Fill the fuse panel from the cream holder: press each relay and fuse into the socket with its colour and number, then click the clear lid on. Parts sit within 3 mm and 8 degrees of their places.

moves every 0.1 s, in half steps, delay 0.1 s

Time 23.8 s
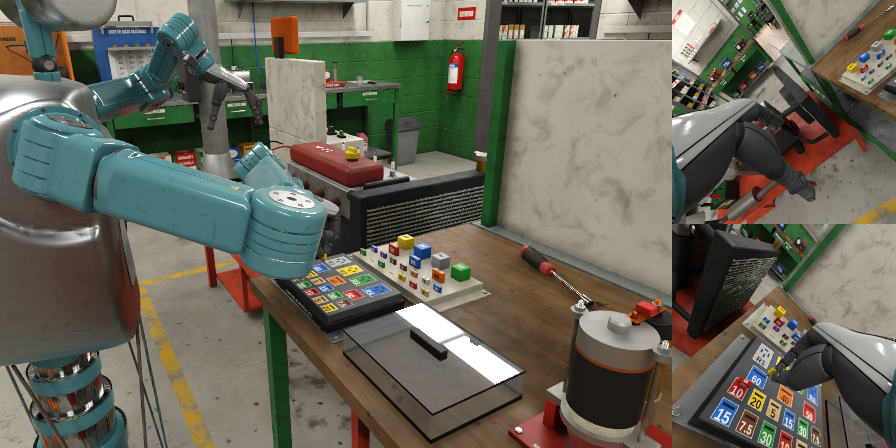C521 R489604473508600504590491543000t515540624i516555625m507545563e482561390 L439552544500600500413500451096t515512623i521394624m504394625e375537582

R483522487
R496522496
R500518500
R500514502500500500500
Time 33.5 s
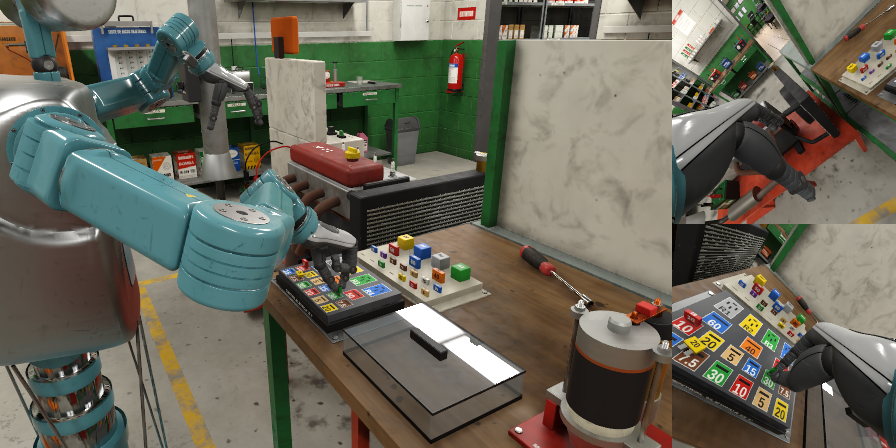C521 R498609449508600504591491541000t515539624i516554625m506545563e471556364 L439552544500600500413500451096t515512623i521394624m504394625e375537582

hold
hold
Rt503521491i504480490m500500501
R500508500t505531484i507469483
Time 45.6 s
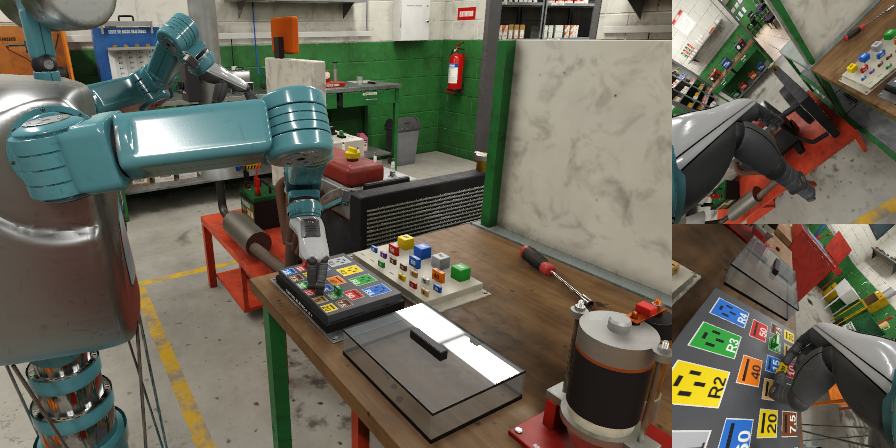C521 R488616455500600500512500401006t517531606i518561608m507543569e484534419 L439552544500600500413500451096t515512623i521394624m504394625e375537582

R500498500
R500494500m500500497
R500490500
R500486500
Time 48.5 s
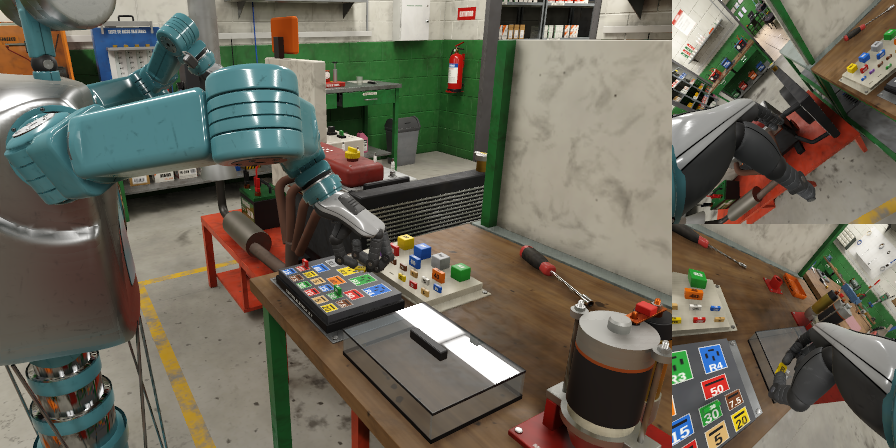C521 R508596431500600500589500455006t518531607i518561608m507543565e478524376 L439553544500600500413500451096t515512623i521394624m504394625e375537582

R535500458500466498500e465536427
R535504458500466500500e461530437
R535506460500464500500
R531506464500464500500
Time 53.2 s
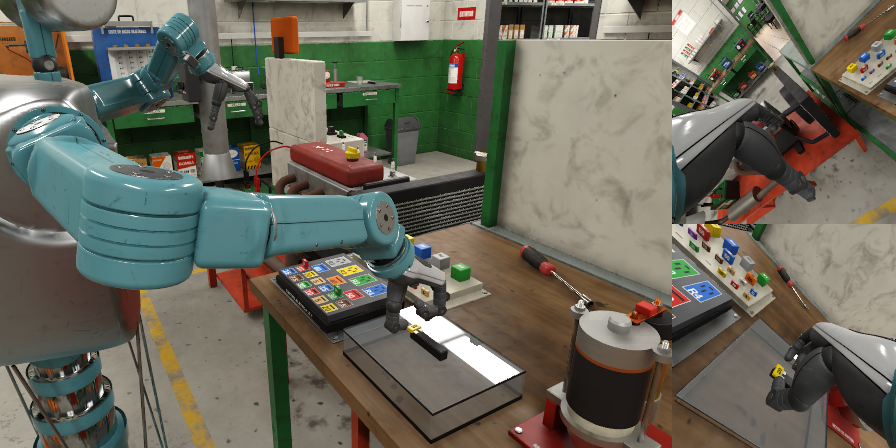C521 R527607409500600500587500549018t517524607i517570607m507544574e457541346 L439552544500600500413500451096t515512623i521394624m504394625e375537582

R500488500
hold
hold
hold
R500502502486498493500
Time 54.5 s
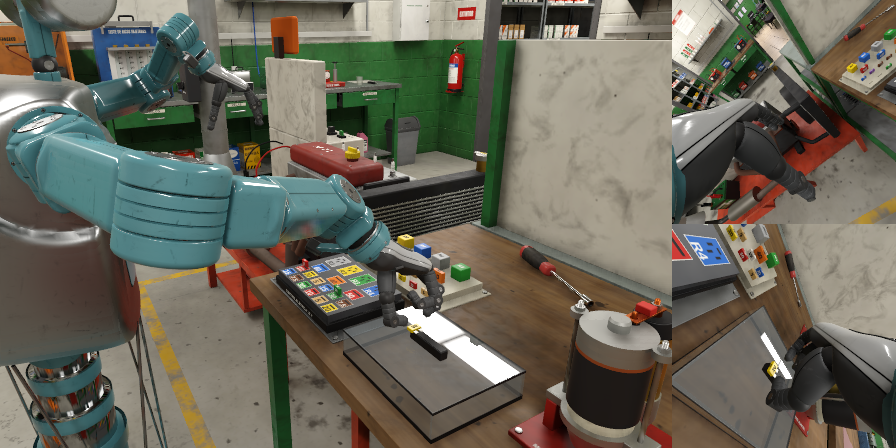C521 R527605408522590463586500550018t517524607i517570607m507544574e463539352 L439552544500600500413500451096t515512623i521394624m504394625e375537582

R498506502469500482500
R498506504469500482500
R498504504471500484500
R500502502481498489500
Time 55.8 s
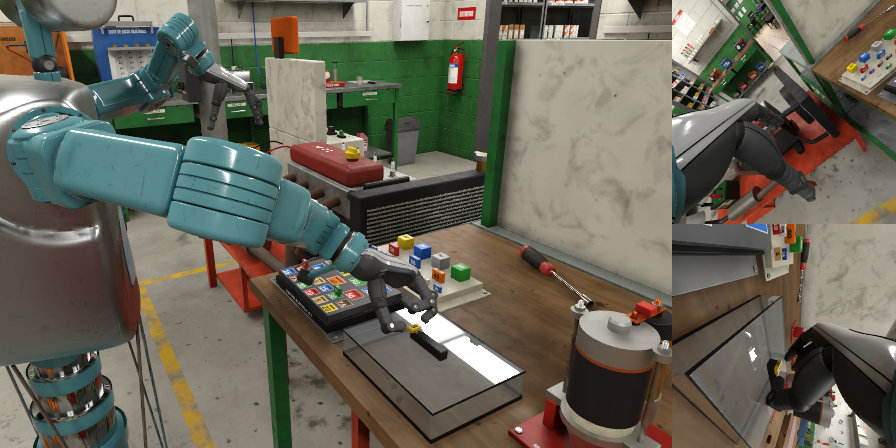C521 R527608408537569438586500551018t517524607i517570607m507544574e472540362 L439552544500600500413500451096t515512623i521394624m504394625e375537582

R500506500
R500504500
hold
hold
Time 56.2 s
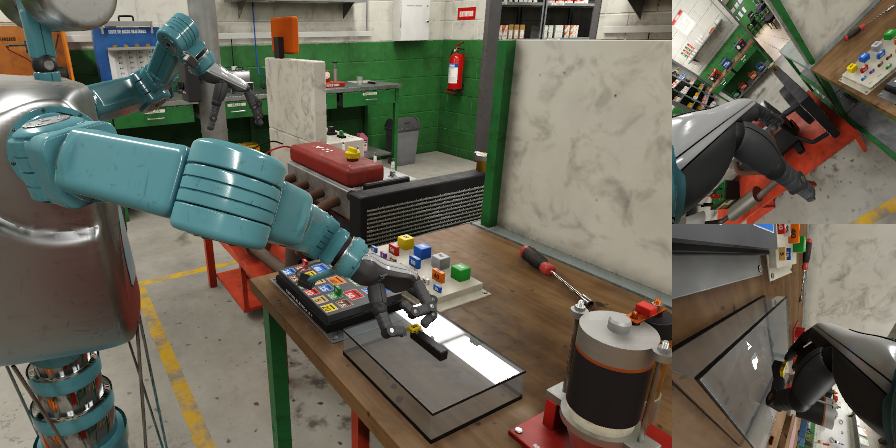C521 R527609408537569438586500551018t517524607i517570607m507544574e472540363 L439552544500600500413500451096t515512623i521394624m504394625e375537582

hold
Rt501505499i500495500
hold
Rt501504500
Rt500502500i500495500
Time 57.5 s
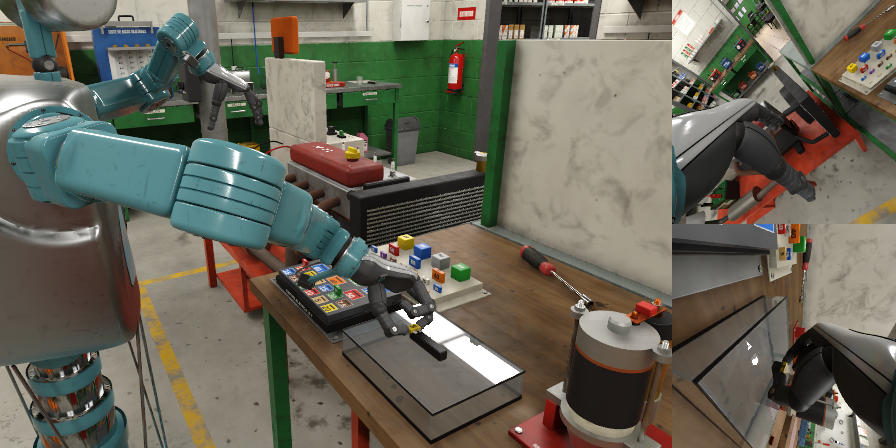C521 R527609408537569438586500551007t517530606i518561607m507544573e472540363 L439552544500600500413500451096t515512623i521394624m504394625e375537582

Rt500505498i501494498m500500497
Rm500500497
Rm500500497
Ri501493497m500500497
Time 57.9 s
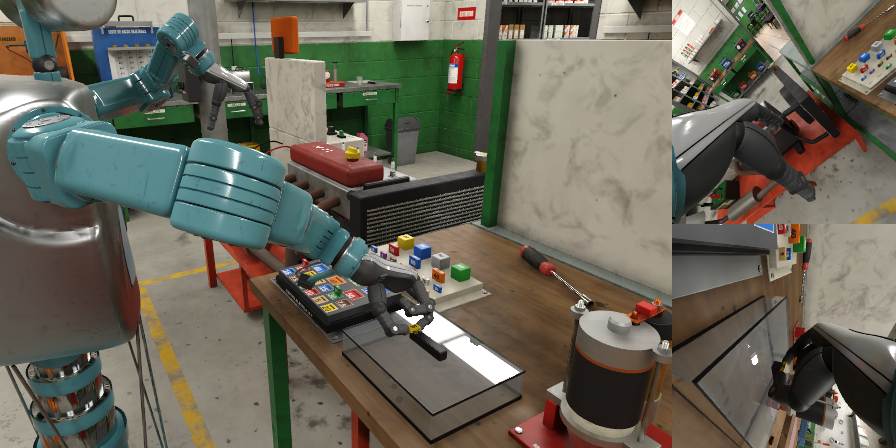C521 R527609408537569438586500551006t518531606i518561608m507544568e472540363 L439552544500600500413500451096t515512623i521394624m504394625e375537582

R500500500
R500496500m500500497
R500490500
R500486500m500500497
R500484500
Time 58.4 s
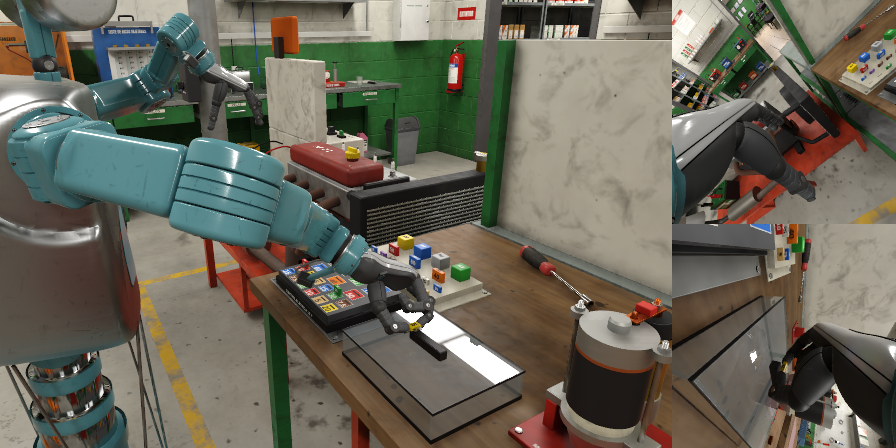C521 R527608408537569438586500551006t518531606i518561608m507544565e472540362 L439552544500600500413500451096t515512623i521394624m504394625e375537582

R500484500
R500482500
R500482500
R500486500
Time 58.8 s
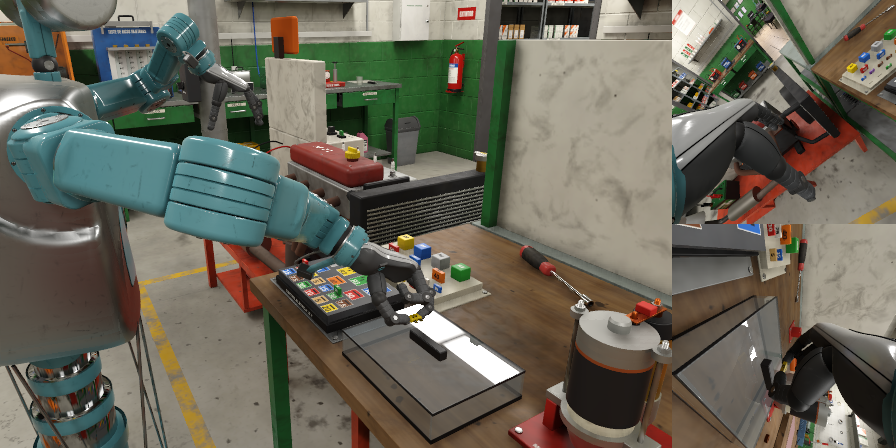C521 R527604408537569438586500551006t518531606i518561608m507544563e471539361 L439552544500600500413500451096t515512623i521394624m504394625e375537582

hold
hold
hold
R500494504510508497500
R499488510523516494500
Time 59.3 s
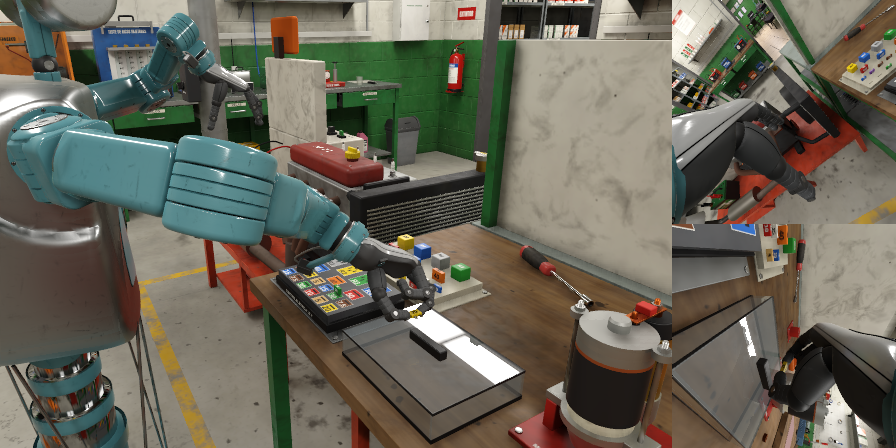C521 R527603408537569438586500551006t518531606i518561608m507544563e471538361 L439552544500600500413500451096t515512623i521394624m504394625e375537582

R498484522527520494500
R496482532527520494500
R495480544527520494500
R494480554527518492500
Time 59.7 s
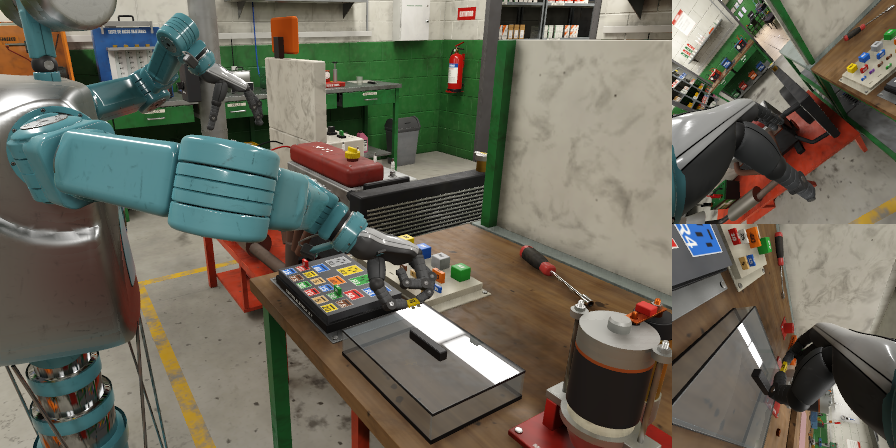C521 R526600413533578447592488538006t518531606i518561608m507544563e472538362 L439552544500600500413500451096t515512623i521394624m504394625e375537582

R494482558527518492500
R492486560527518494500
R492488560525518494500
R492490560525520492500
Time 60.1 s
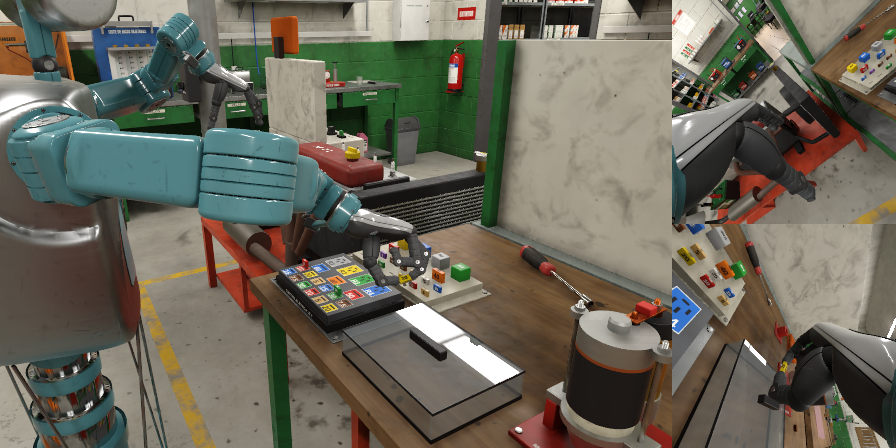C521 R525597425530586459595477521006t518531606i518561608m507544563e477538370 L439552544500600500413500451096t515512623i521394624m504394625e375537582

R492492560527520492500
R492494560527518494500
R492496558527518494500
R492498560527518492500
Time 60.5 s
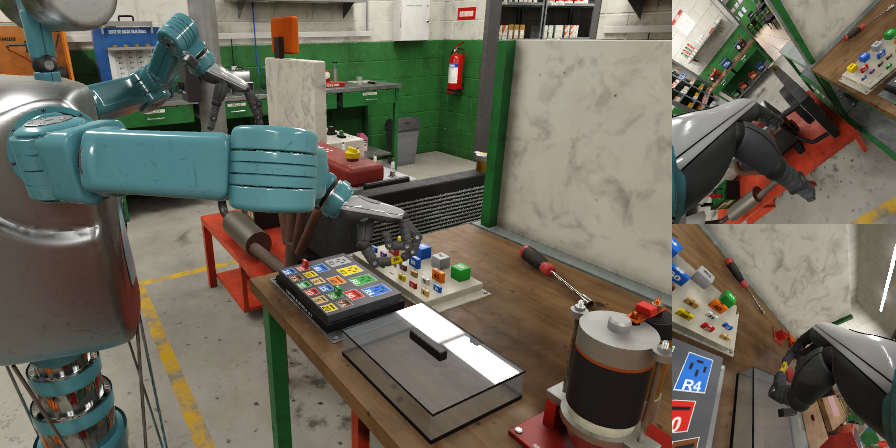C521 R523595439530591472595469502006t518531606i518561608m507544563e482539381 L439552544500600500413500451096t515512623i521394624m504394625e375537582

R492500560527518492500e514506555
R490500559527518492500e512492557
R490502559527518494500e509482563
R492502560527518494500e507480567
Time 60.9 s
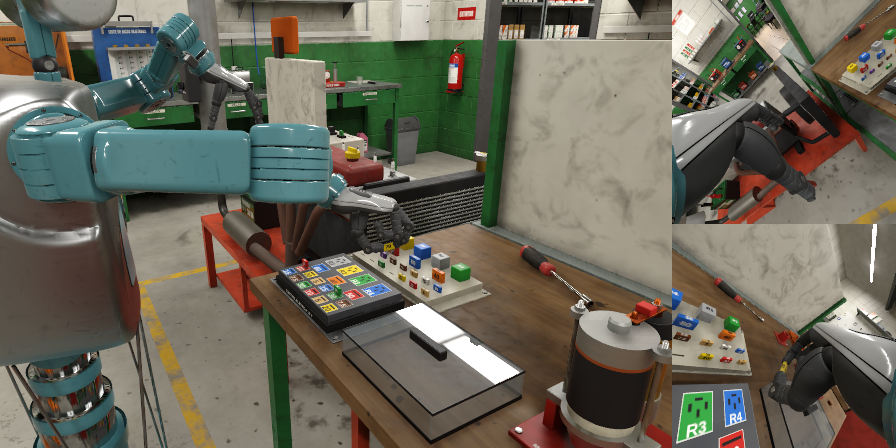C521 R521595450532593484593466485006t518531606i518561608m507544563e485539392 L439552544500600500413500451096t515512623i521394624m504394625e375537582

R492504560527520492500e505480567
R492506560527520492500e501484568
R490508559527518494500e497500564
R490508559527518494500e496504560
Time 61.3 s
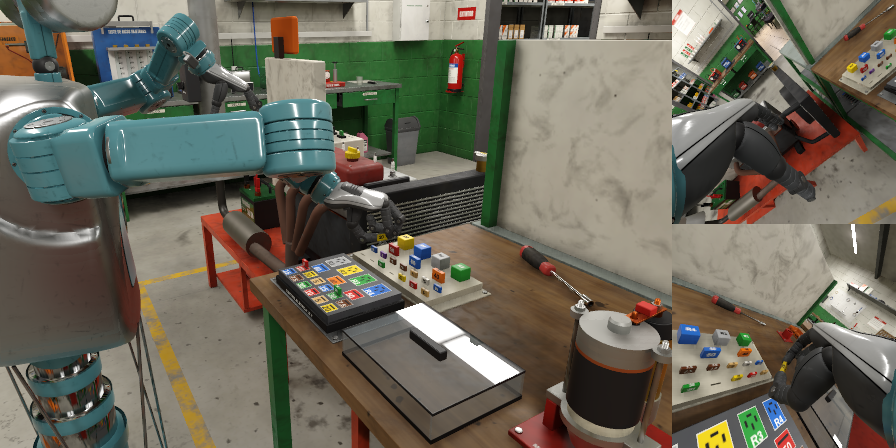C521 R519596466536593500586466463006t518532606i518561608m507544563e486535407 L439552544500600500413500451096t515512623i521394624m504394625e375537582

R490512557527518494500e493504564
R492514560527518492500e491510562
R492516558527518492500e490514557
R490518555527518492500e485514561
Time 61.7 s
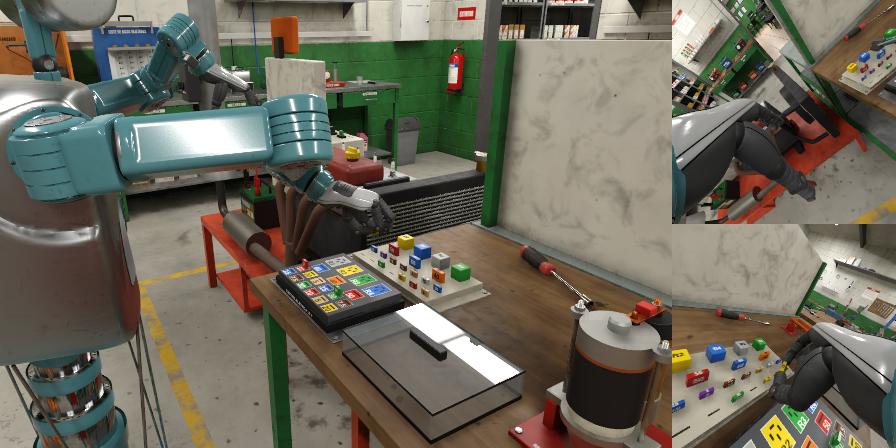C521 R517598479542590513578471445006t518532606i518561608m507544563e484537420 L439553544500600500413500451096t515512623i521394624m504394625e375537582

R490520555527518492500e484524557
R490522553527518494500
R490526547527518494500
R493528542527520492500
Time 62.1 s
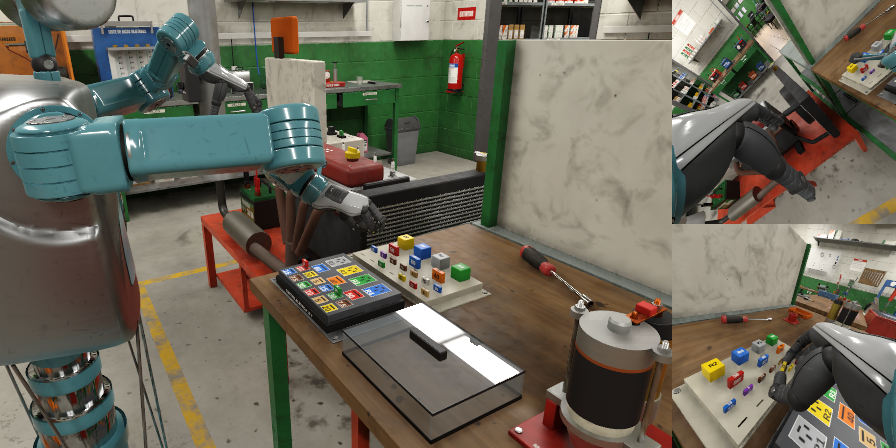C521 R516602490549585522569478431006t518532606i518561608m507544563e481542432 L439552544500600500413500451096t515512623i521394624m504394625e375537582

R493528536527520492500
R494528530527518492500
R494528524527516492500
R495530518525516494500
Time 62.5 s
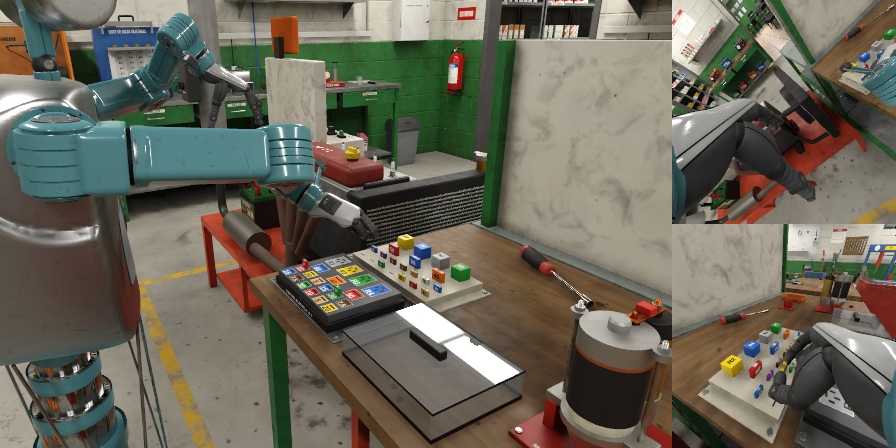C521 R515608500558575531556491418006t518532606i518561608m507544563e477550440 L439552544500600500413500451096t515512623i521394624m504394625e375537582

R497526514514510497500
R499524510506504498500
R500520506
R500516502
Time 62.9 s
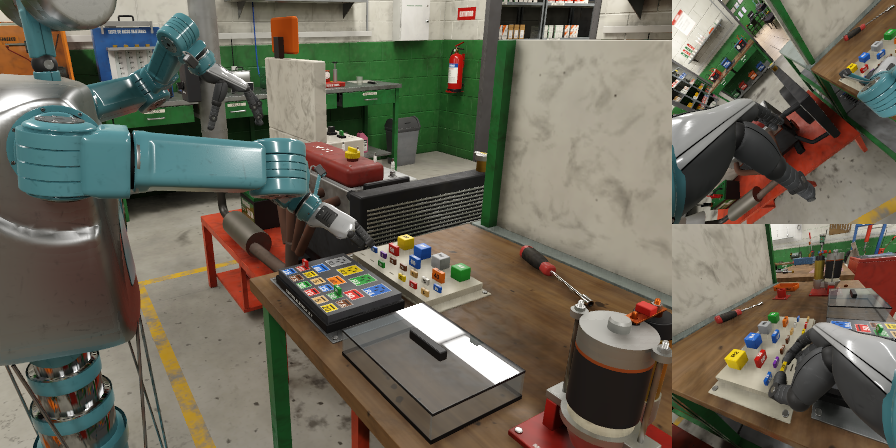C521 R514614503563569535549500413006t518532606i518561608m507544563e474555443 L439552544500600500413500451096t515512623i521394624m504394625e375537582

R500510500
R500508500
hold
hold
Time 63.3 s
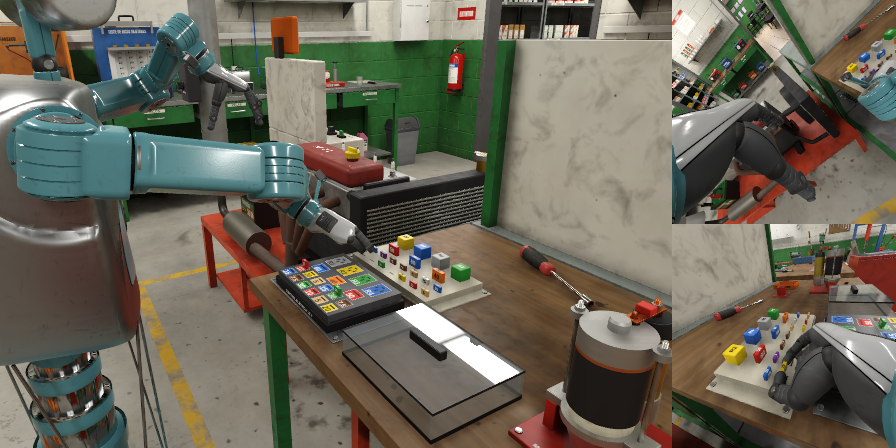C521 R514616503563569535549500413006t518532606i518561608m507544563e473557444 L439552544500600500413500451096t515512623i521394624m504394625e375537582

hold
R498502500
R498506502
R498508502
R498506500
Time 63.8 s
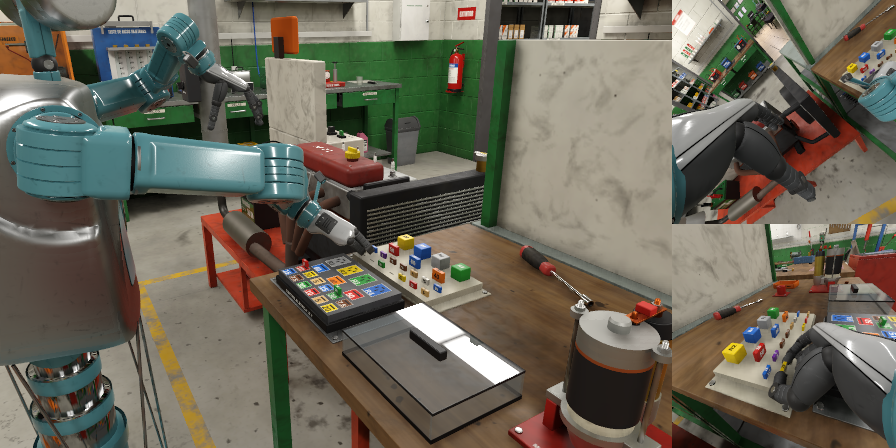C521 R514617503563569535549500413006t518532606i518561608m507544563e473557444 L439552544500600500413500451096t515512623i521394624m504394625e375537582

R500506498t499503498m500501500
R500506500
R500506500
R500506500
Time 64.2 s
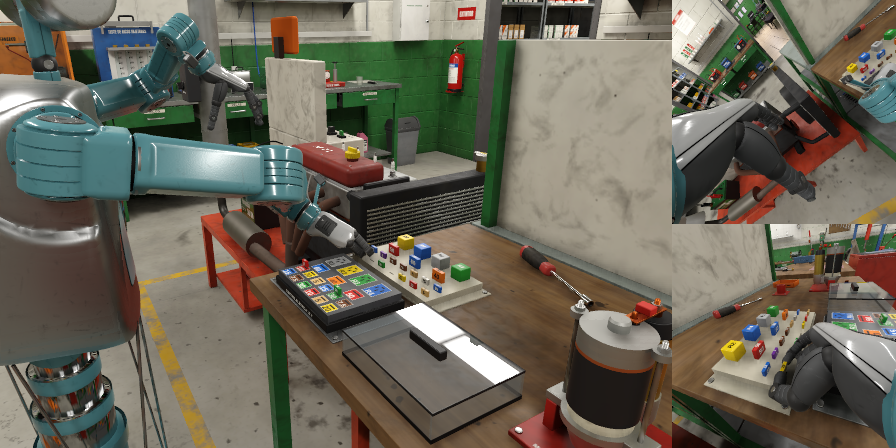C521 R514618503563569535549500413007t517532606i518561608m507545563e473558444 L439552544500600500413500451096t515512623i521394624m504394625e375537582

hold
hold
R500500500
R500496500
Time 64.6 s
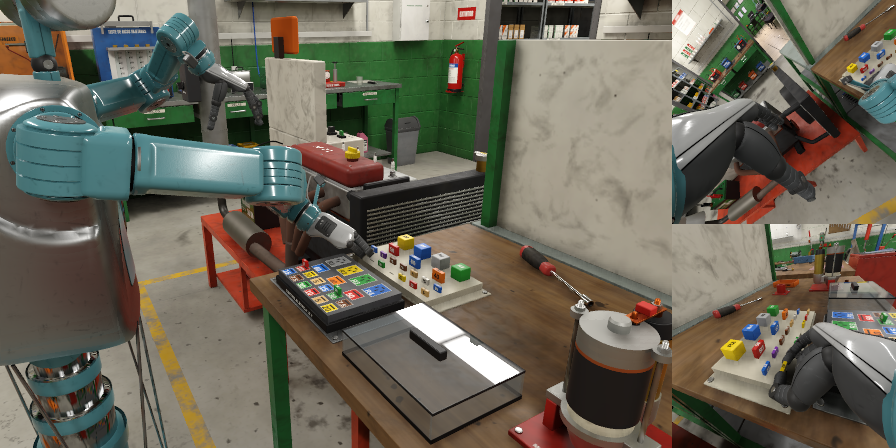C521 R514619503563569535549500413007t517532606i518561608m507545563e473558444 L439552544500600500413500451096t515512623i521394624m504394625e375537582

R500494498
R498496496
R498500498
R500504500
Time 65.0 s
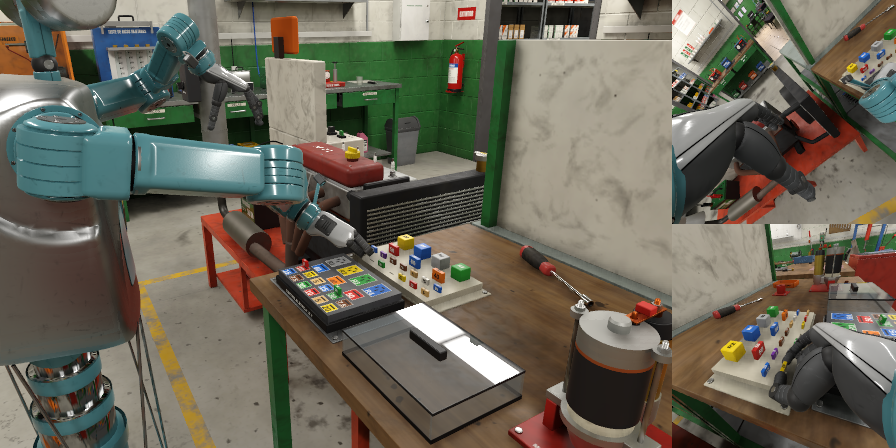C521 R513618503563569535549500413007t517532606i518561608m507545563e473558444 L439552544500600500413500451096t515512623i521394624m504394625e375537582

R500508500
hold
R500504500
R500502500
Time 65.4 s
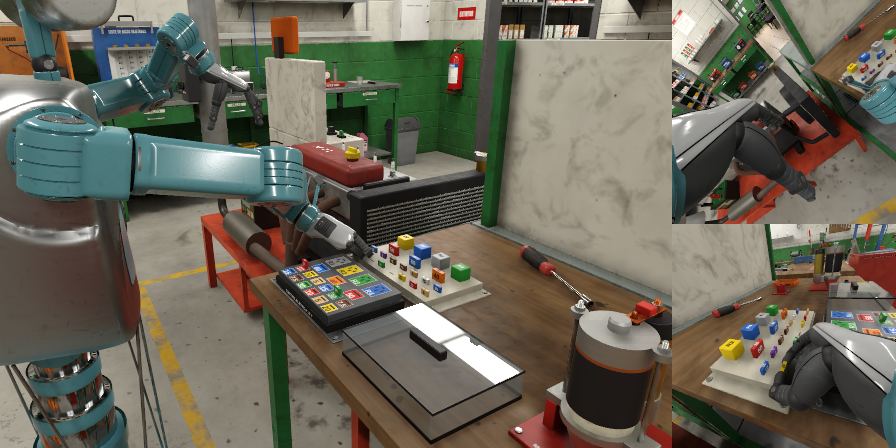C521 R513619503563569535549500413007t517532606i518561608m507545563e473558444 L439552544500600500413500451096t515512623i521394624m504394625e375537582

hold
hold
R502502500
R502504500
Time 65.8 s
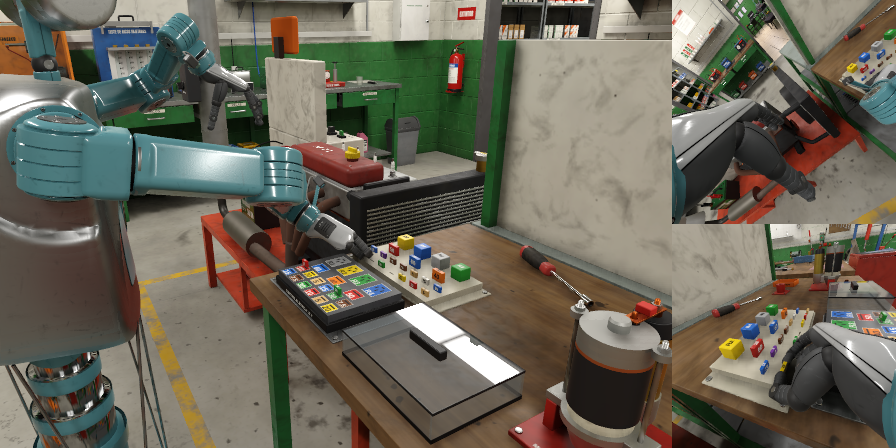C521 R513619503563569535549500413007t517532606i518561608m507545563e473559444 L439552544500600500413500451096t515512623i521394624m504394625e375537582

hold
R500502498
hold
hold
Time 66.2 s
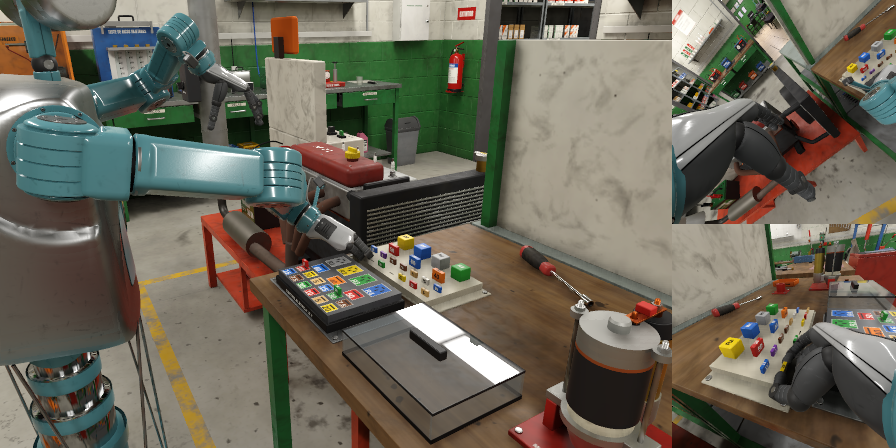C521 R513620503563569535549500413007t517531606i518561608m507545563e472559444 L439552544500600500413500451096t515512623i521394624m504394625e375537582

Rt500502499i501494497
Rt500501500i500498499
Rt500499500i500501500
Rt500499500i500502500
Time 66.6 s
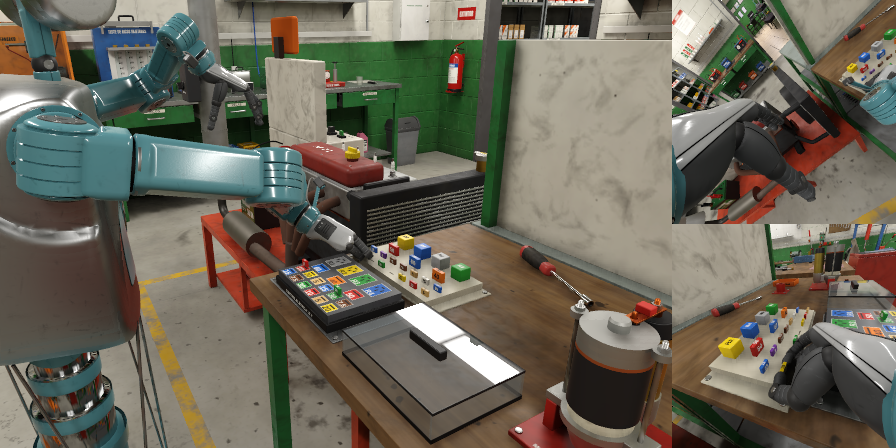C521 R513620503563569535549500413007t517531607i518561608m507545563e472559444 L439552544500600500413500451096t515512623i521394624m504394625e375537582

Rt500498500i500502500
Rt500497500i500503500
Rt499494500i499506500m500499502
Rm500499505
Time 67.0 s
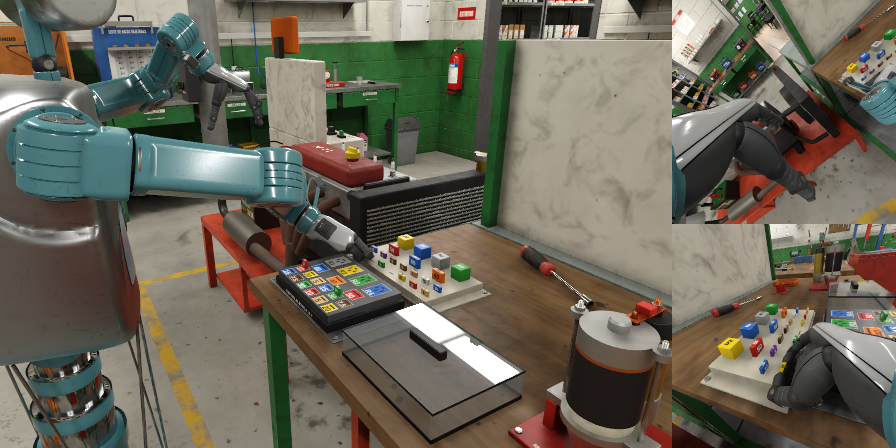C521 R513620503563569535549500413012t517528607i518564608m507545563e473559444 L439552544500600500413500451096t515512623i521394624m504394625e375537582

Rt500498500m500498507
Rm500499507
Ri500500499m499500506
hold
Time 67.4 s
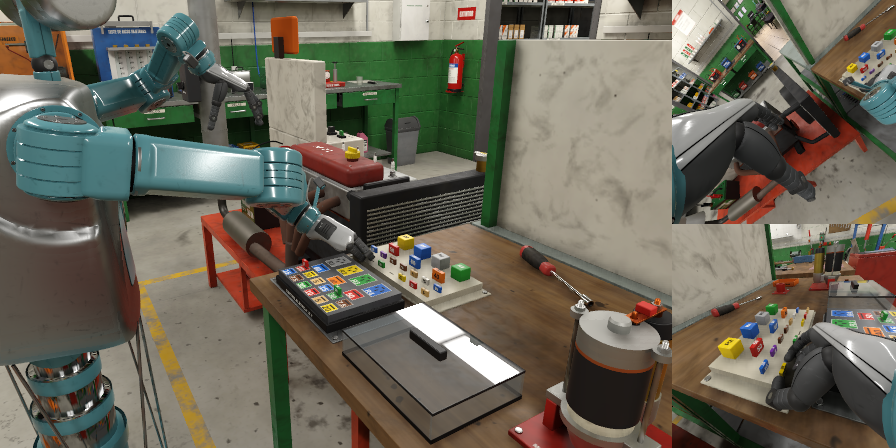C521 R513620503563569535549500413016t517525607i517569608m507543571e473559444 L439552544500600500413500451096t515512623i521394624m504394625e375537582

R500498500
R494490498m500500501
R490480495
R490468495
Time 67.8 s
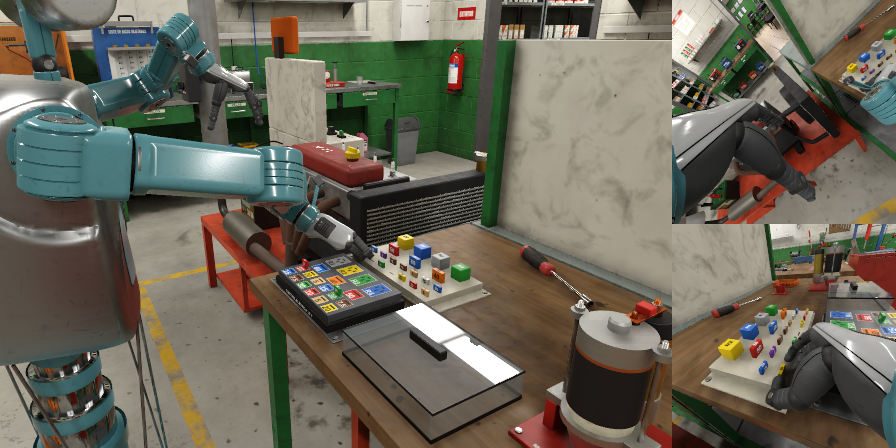C521 R513619503563569535549500413016t517525607i517569607m506543573e473558444 L439552544500600500413500451096t515512623i521394624m504394625e375537582

R490460495
R494458498
R498462498
R498476500
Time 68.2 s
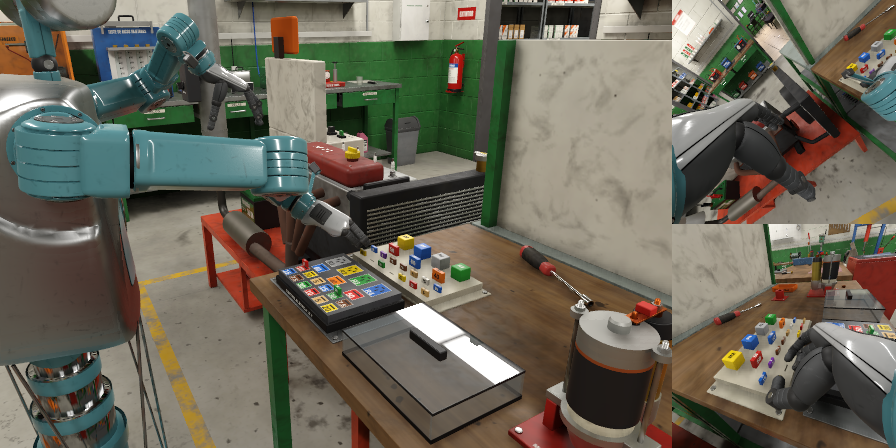C521 R511610502563569536549500413016t517525607i517569607m506543574e475554442 L439552544500600500413500451096t515512623i521394624m504394625e375537582

R498492500
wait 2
Rt500499501i500501503
Rt500494508i498508511
Rt500481516i497522517
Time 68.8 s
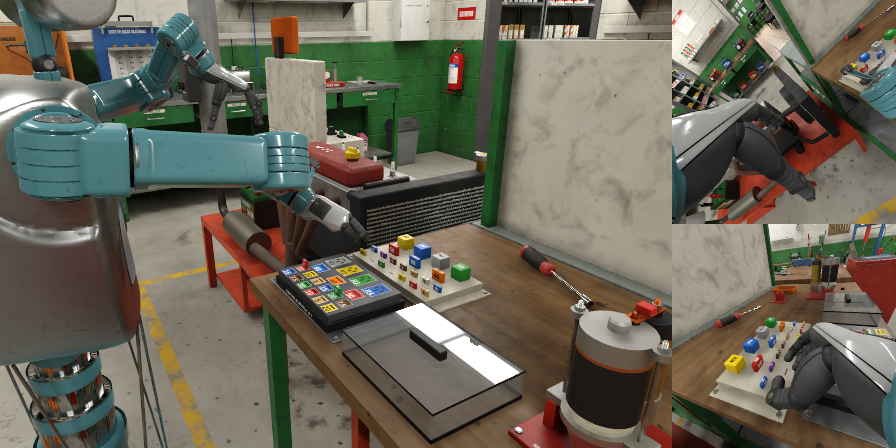C521 R511608502563569535549500413017t517525607i517570610m506543574e476552442 L439552544500600500413500451096t515512623i521394624m504394625e375537582

Rt500470515i499529513
Rt501471508i501523505
Rt499481501i501515499
Rt498491499
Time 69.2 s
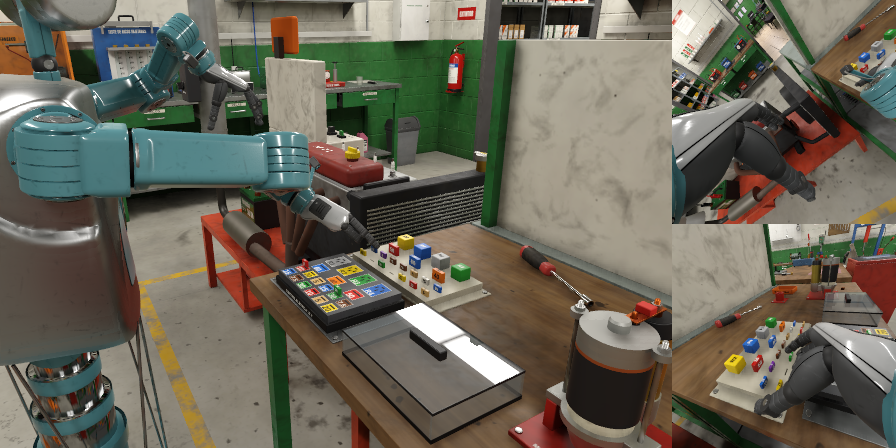C521 R511608502563569535549500413060t517496624i515599625m506543574e476552442 L439552544500600500413500451096t515512623i521394624m504394625e375537582

hold
hold
hold
R502498500492490501500t499510502i500495502
R502494500486478503500t500516502i500489502
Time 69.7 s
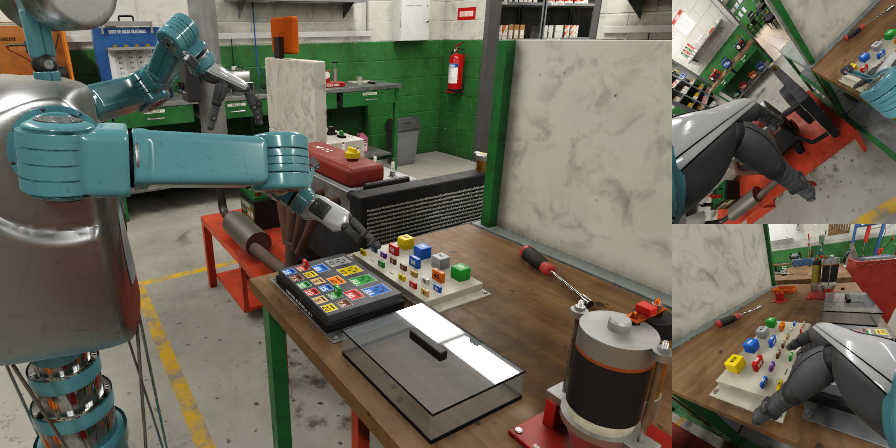C521 R511608502562570535550500413072t516488623i515606624m506543574e476552442 L439552544500600500413500451096t515512623i521394624m504394625e375537582

R502494498486474503500t500515501i500489502
R502494498486474503500t500510500i500488500
R502494500484474503500t500509499i500490499
R502496500484474503500t500512500i500490500
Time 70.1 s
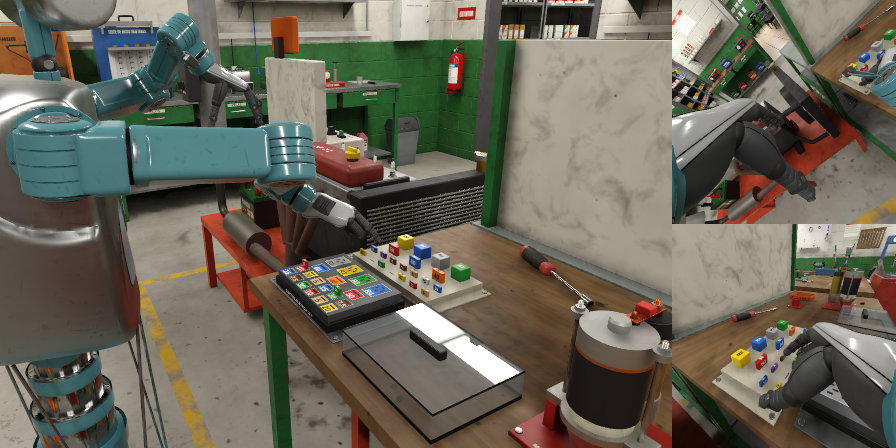C521 R511607502554575538565491425047t515505625i515591626m506543574e478548438 L439552544500600500413500451096t515512623i521394624m504394625e375537582

R504494500484474503500t500512500i500489500
R504494500484476503500t500511500i500487500
R502496500486476503500t500509500i500488500
R502496500486474503500t500509500i500488500
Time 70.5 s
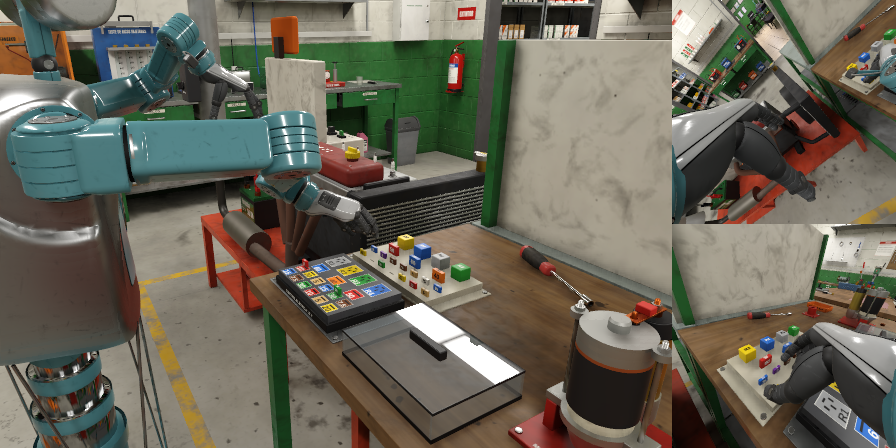C521 R511606502545581538579485440026t515519625i515576625m506543574e480544435 L439552544500600500413500451096t515512623i521394624m504394625e375537582

R504496500486474503500t500509500i500488500
R504496502484474503500t500510500i500489500
R504496502484474503500t500504500i500494500
R502498502486474503500t500504500i500497500
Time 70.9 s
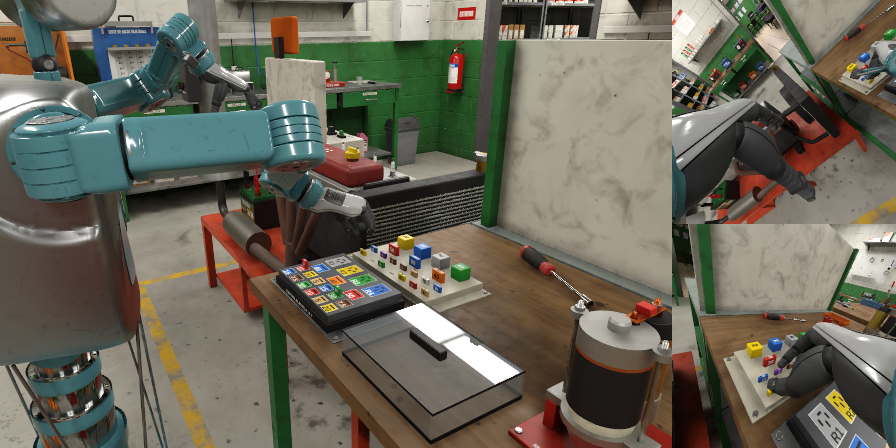C521 R512605502536586536589480459009t515529625i515563626m506543574e481540431 L439552544500600500413500451096t515512623i521394624m504394625e375537582

R502498500486476503500t500502499i501496499
R502498502484476503500t500507498i501492498m500500498
R502500502484474503500t500502500i499500500m500500501
R504500502486474503500i499503501m500500501
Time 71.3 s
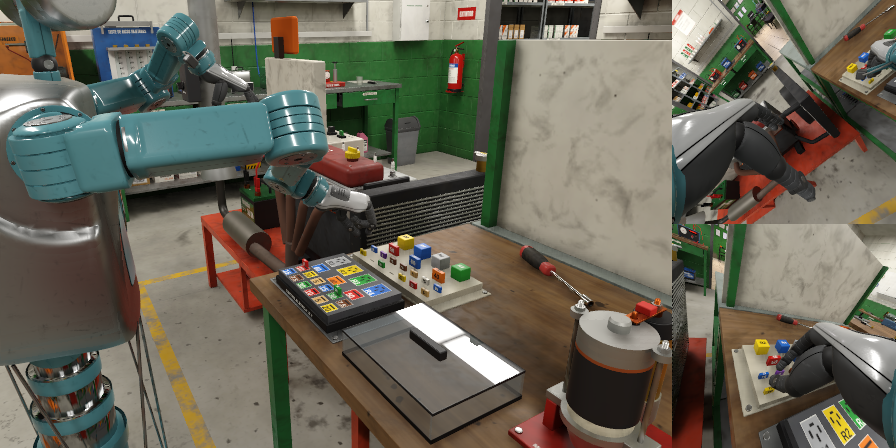C521 R512605502528591532595479478001t516534624i516556625m506543573e482536428 L439552544500600500413500451096t515512623i521394624m504394625e375537582

R504500500486474503500
R502500502486474503500
R502502502484476503500
R502504502484476503500
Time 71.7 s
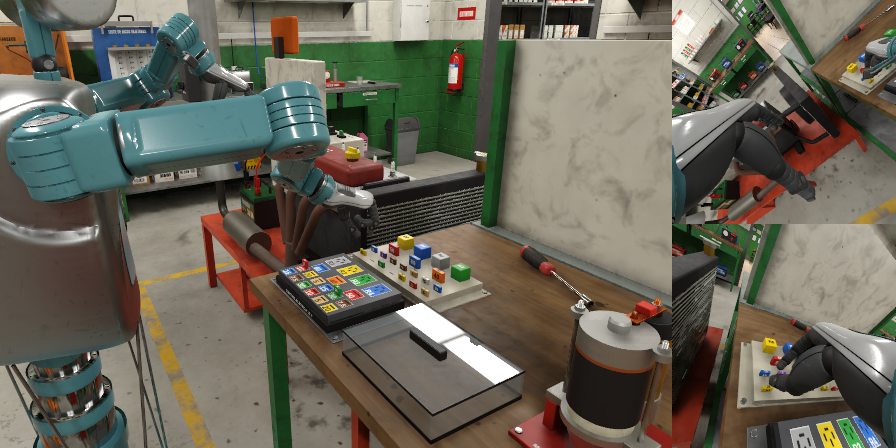C521 R512606502520594526598479500004t515533625i515560626m506543574e483533425 L439552544500600500413500451096t515512623i521394624m504394625e375537582

R502502502486474503500
R502502502486474503500
R502504502484474503500
R502506502484474503500
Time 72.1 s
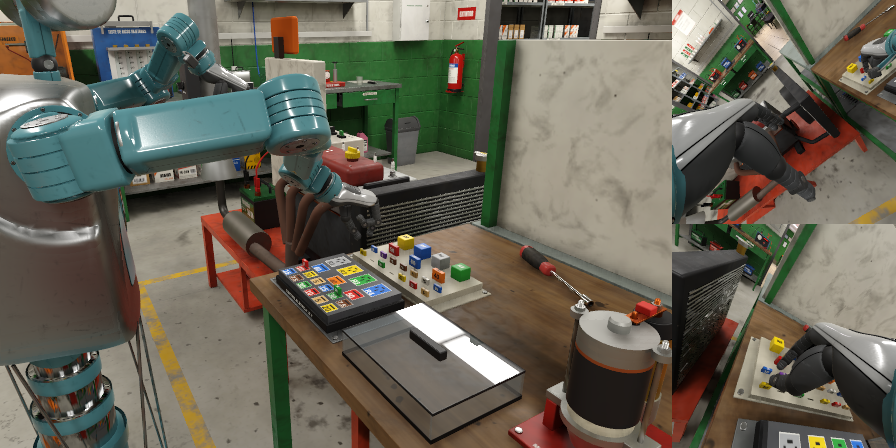C521 R512606503514597518596482521004t515533625i515560626m506543574e483531423 L439552544500600500413500451096t515512623i521394624m504394625e375537582

R502506502486474503500
R502506502486476503500
R502508502484476503500
R500508502486476503500
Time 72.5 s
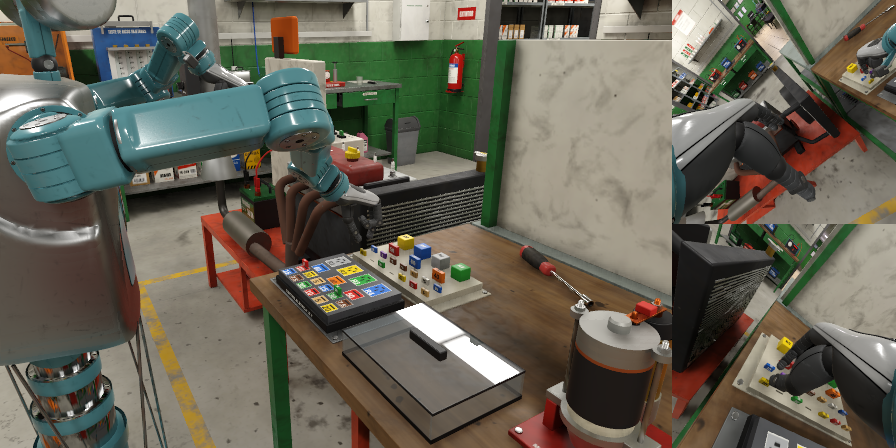C521 R512608503509599509591488540004t515533625i515560626m506543574e483529423 L439552544500600500413500451096t515512623i521394624m504394625e375537582

R500508502492484501500
R500510500
R500514500
R500512500
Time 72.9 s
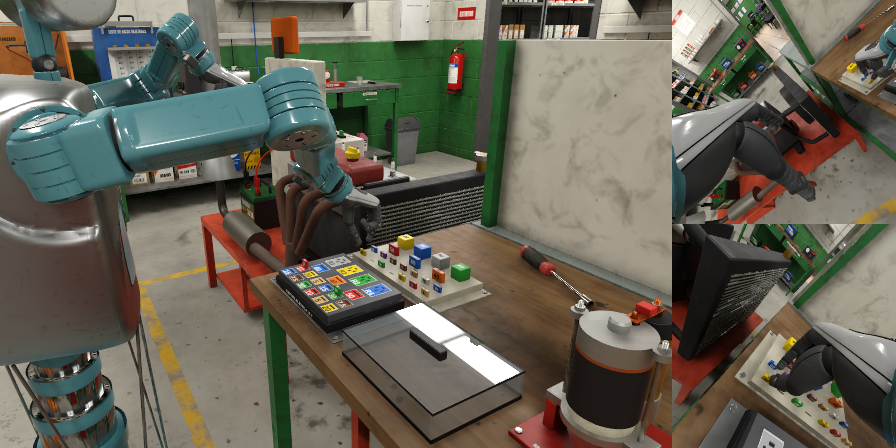C521 R512610503508600504587491549004t515533625i515560626m506543574e483529424 L439552544500600500413500451096t515512623i521394624m504394625e375537582

R500508500
hold
hold
hold
R500506500
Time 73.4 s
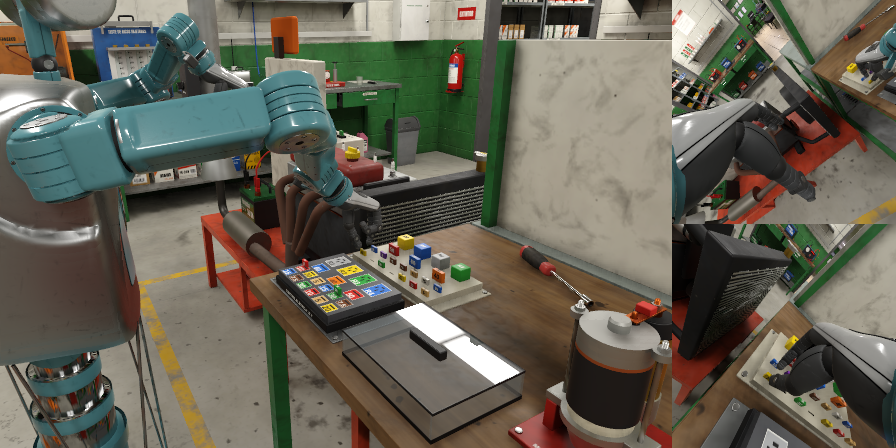C521 R512611503508600504587491549004t515533625i515560626m506543574e483530424 L439552544500600500413500451096t515512623i521394624m504394625e375537582

R500514500
R500518500
R500516500
R498510500
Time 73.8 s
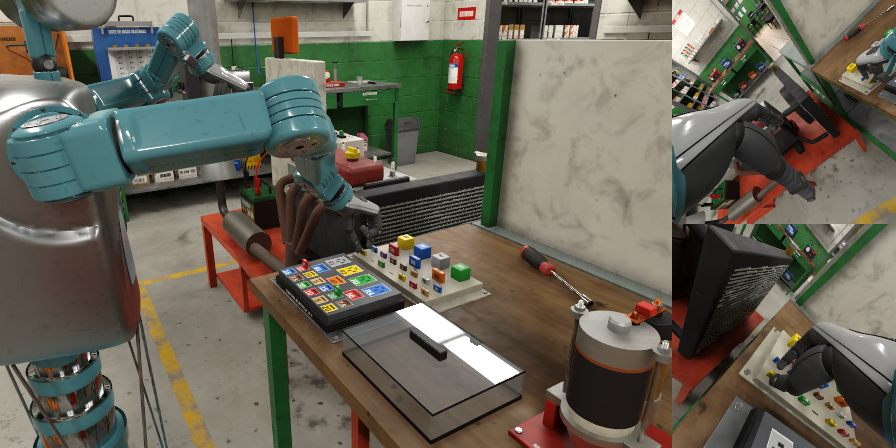C521 R512614503508600504587491549004t515533625i515560626m506543574e483532425 L439552544500600500413500451096t515512623i521394624m504394625e375537582

hold
R500500500
hold
Rt500503500i501496500
Rt500506500i501494500
Ri501493500
